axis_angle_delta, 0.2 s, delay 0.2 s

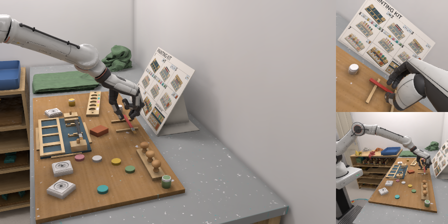R 780 410 868, 7 2 -100, 97 22 7, 22, tips 21 45 176, 34 88 178, 9 88 178, -14 57 93, -30 56 84. Base. Camera 755 -821 1416, 14 91 -40, 99 -14 4

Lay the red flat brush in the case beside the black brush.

position: 0.8 0.1 -0.5; rotation: 0.03 -0.99 -0.11 1.1; thumb: 0.0 0.0 0.1; middle: 0.0 0.0 0.0; ring: 0.0 0.0 0.0; little: 0.0 0.0 0.0
